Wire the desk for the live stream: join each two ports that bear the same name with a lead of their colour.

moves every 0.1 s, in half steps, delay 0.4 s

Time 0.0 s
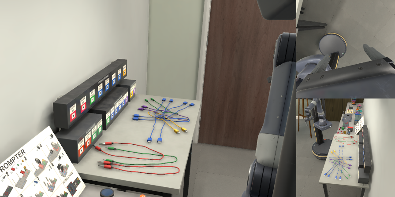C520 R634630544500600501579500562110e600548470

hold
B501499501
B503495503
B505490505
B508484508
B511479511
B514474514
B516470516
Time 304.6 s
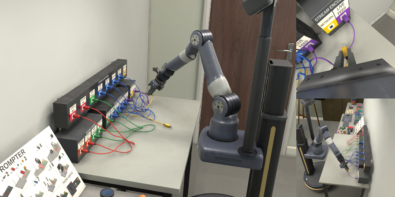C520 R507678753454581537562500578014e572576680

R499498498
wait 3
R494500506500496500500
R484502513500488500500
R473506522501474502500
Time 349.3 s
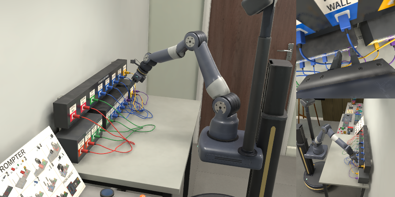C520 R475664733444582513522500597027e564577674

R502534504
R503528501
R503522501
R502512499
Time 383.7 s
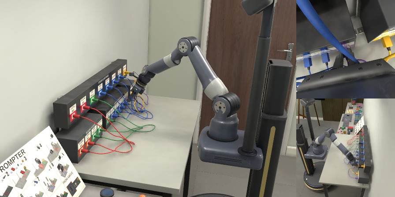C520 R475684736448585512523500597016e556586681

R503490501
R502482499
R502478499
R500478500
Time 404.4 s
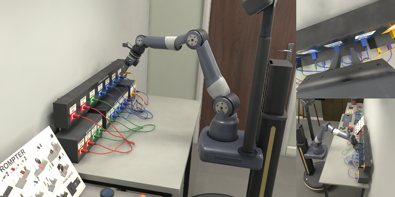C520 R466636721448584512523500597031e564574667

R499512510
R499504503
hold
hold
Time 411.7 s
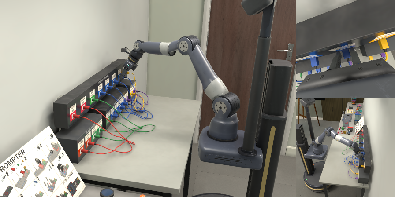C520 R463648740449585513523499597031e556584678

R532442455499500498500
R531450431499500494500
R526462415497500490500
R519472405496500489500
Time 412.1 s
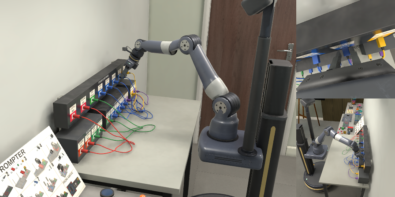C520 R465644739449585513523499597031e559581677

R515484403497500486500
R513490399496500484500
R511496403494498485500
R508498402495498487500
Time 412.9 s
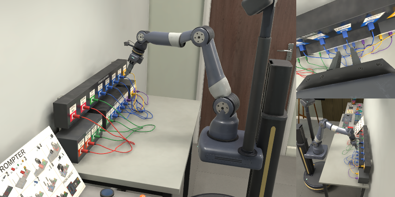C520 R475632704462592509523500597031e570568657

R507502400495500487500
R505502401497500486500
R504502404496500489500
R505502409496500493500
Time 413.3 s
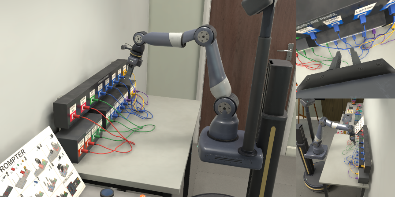C520 R476632682471596507523499597031e572566649

R506502419497500495500
R506500435
R505500454
R504500470
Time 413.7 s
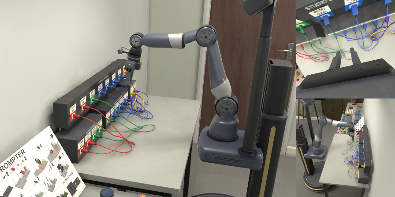C520 R478633661481598505523499597031e572565643

R501500486
hold
hold
R503498501
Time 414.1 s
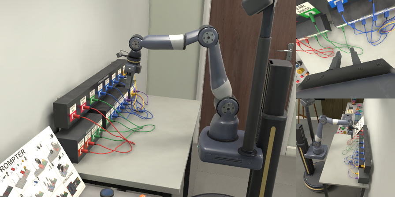C520 R479633646483599504523500597031e572565639

hold
hold
hold
hold
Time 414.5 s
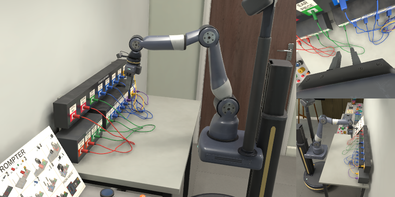C520 R479634644483599504523500597031e573565639

hold
hold
hold
hold
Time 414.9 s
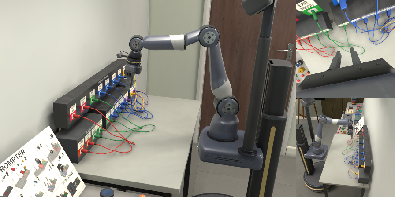C520 R479633644483599504523500597031e573565639

hold
hold
hold
hold
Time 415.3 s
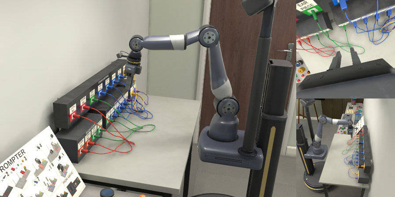C520 R479633644483599504523500597031e573565639

done
